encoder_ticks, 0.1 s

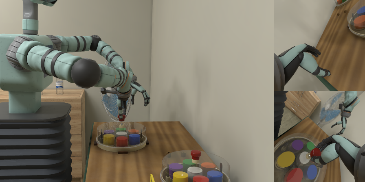R joints 67 57 -74 113 100 -52 -1, 402 -74 984, 0 0 -100, 16 99 0, 26, tips 13 18 104, 18 57 105, 3 56 105. L joints 80 67 -95 107 68 -39 58, 504 194 978, 0 -1 -100, -87 49 0, 60, tips 13 -3 105, 17 -76 106, 3 -76 105. Torso joints 332. Base. Camera 348 -1365 1330, 9 98 -18, 100 -9 2
2807,2692,1210,3331,3190,1454,2033,26,13,18,104,18,57,105,3,56,105,2963,2812,963,3268,2818,1607,2709,60,13,-3,105,17,-76,106,3,-76,105,332,0,0,2048

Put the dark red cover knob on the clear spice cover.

2806,2691,1210,3329,3188,1455,2033,11,15,36,100,18,45,103,4,51,103,2963,2812,963,3267,2818,1607,2709,60,13,-4,105,17,-76,106,3,-75,105,332,0,0,2048
